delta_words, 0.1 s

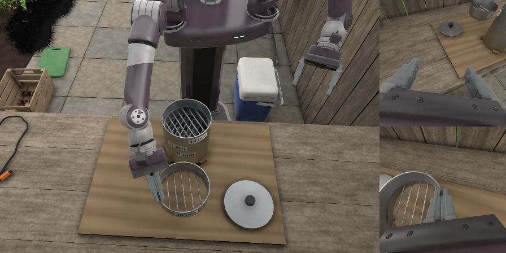R -80 701 271, 26 69 -67, -93 -1 -37, 4. L 392 619 599, -36 57 -74, -84 14 52, 94. Camera 826, 1 81 58, 100 -1 0

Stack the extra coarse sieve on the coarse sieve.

R left 1 up 54 away 14 cw 7 close 4 L right 0 tipaway 0
